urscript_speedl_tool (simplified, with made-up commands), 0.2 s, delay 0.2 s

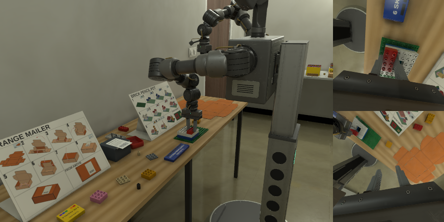R 234 231 1604, 0 100 0, -35 0 94, 39. L 131 568 1334, 0 100 0, -84 0 54, 30. Base. Camera 633, -1 32 95, 100 3 0

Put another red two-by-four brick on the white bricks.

right: speedl(in_tool([0.000, 0.000, 0.000, 0.00, 0.00, 0.00]), a=5)
right: rq_move(164)
left: speedl(in_tool([0.000, 0.000, 0.000, 0.00, 0.00, 0.00]), a=5)
left: rq_move(150)
set_base([0.000, 0.000, 0.00])
